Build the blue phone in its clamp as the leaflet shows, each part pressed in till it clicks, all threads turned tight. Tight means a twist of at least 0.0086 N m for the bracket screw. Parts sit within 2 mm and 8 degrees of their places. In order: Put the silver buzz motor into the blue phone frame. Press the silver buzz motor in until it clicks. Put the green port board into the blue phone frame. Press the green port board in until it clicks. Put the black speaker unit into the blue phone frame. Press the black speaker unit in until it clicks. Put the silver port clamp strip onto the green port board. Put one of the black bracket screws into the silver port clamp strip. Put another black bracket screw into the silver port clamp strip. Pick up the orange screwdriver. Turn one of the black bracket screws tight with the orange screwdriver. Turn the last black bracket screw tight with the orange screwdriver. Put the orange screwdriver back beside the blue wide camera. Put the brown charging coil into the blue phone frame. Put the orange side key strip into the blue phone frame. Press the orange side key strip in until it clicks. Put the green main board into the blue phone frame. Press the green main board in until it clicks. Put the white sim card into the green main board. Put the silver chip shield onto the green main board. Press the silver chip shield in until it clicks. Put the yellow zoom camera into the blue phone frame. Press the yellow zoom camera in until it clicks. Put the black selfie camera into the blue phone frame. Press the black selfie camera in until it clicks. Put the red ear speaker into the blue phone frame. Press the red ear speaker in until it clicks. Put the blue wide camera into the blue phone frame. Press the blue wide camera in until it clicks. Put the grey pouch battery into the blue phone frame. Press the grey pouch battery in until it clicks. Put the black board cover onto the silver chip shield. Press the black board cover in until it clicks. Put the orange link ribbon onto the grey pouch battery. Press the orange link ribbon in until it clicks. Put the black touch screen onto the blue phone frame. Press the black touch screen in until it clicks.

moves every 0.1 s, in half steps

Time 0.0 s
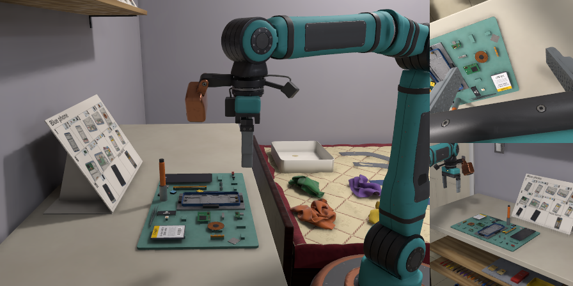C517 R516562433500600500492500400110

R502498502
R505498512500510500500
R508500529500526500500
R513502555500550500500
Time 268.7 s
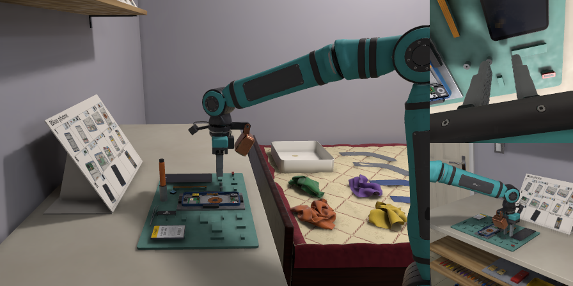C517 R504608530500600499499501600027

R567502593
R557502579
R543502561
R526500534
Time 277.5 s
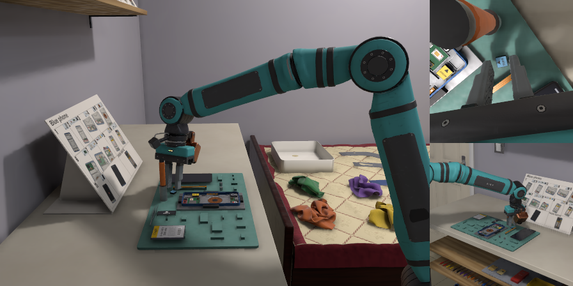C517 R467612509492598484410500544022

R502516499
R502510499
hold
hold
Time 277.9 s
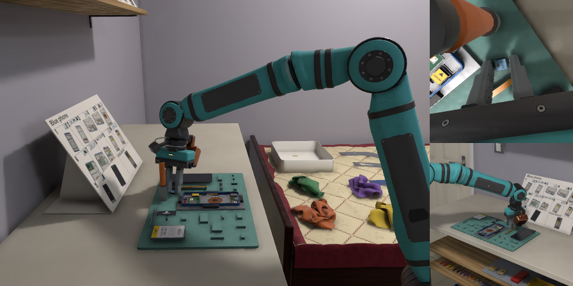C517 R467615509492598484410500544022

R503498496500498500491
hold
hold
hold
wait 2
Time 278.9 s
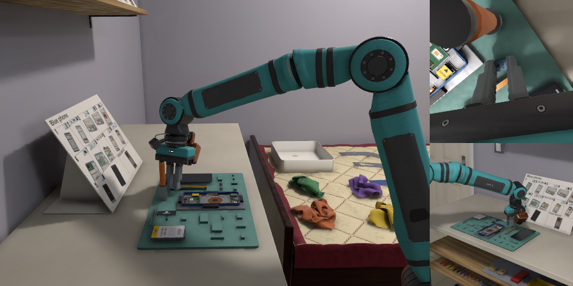C517 R468612509493598484410500544015

R485480514503504501500
R469484528500508500500
R458496541500508500500
R457506542500510500500
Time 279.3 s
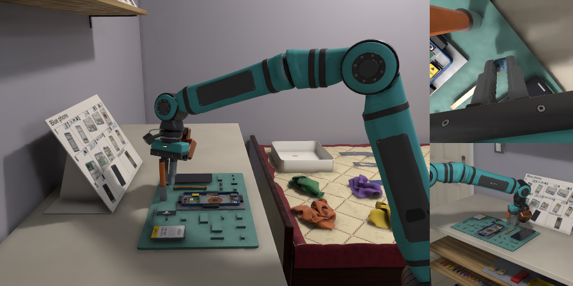C517 R462610514492599485412500547015

R469516528
R486522512
R498522501
R502516499
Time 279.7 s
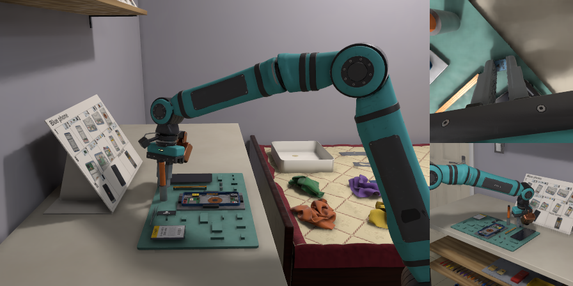C517 R459614517492599485413500549015

hold
R501502497500500500507
R501498497
hold
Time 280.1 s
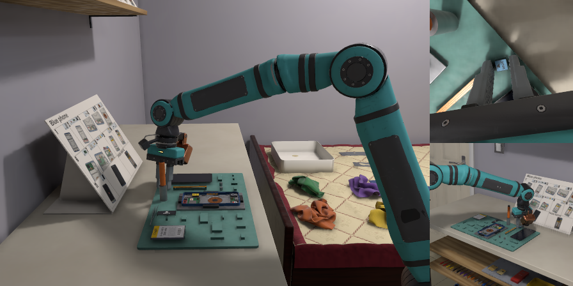C517 R459615517492599485413500549022

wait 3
R502484499
R502470499
R502464499505500497500
R503470498510498494500
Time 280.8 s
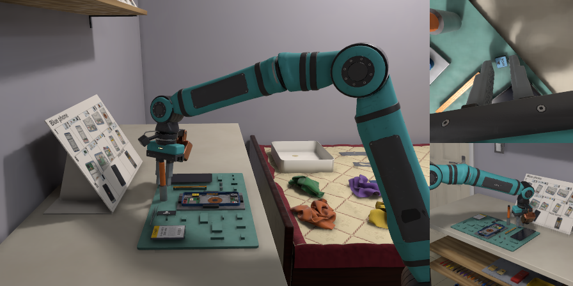C517 R459611517492599486413500549022

R501480497517482493500
R501488497518462492500
R501492497520436494500
R502494499518416496500
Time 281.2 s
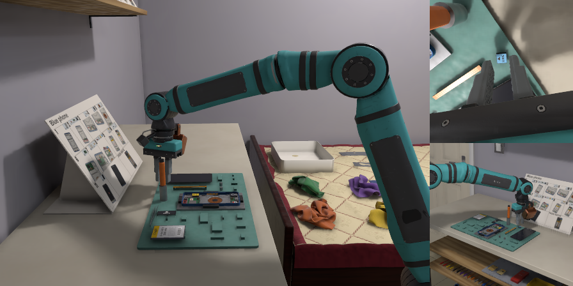C517 R459609517498600495405500532022

R501492497512402498500
R502490498508398499500
R502492500504398500500
R502494498502398500500
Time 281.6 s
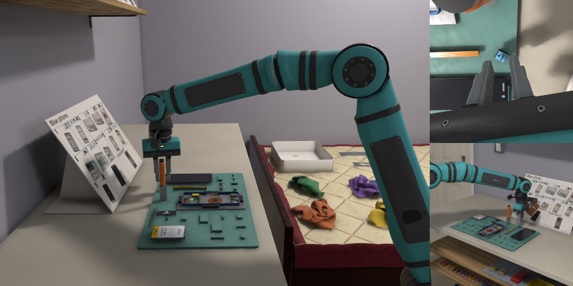C517 R459608517500600501404500472022

R502496499500398500500
R501500498500400500500
R501502498500414500500
R501502499500434500500
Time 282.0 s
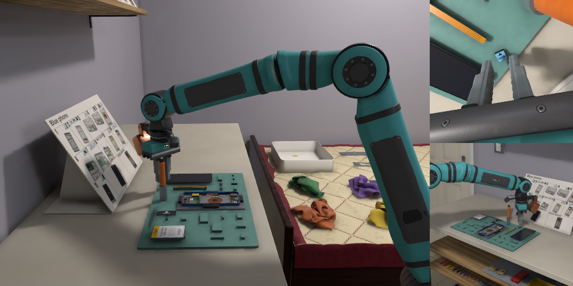C517 R459608517500600501432500427022

R502498499500462500500
hold
hold
hold
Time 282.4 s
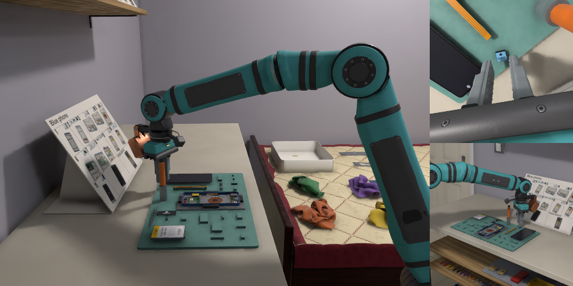C517 R459609517500600500450500413022

R502512499
R502524499
R502530499500502500500
R502524496
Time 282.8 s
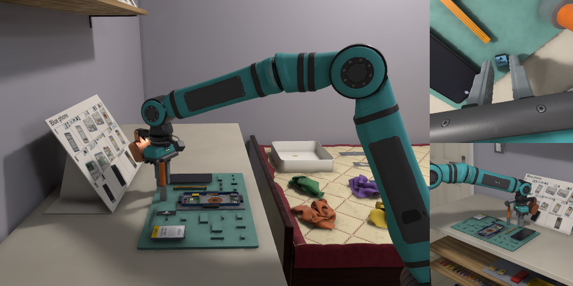C517 R459613517500600500450500413022

R502516496
R501508497
R502502499
hold
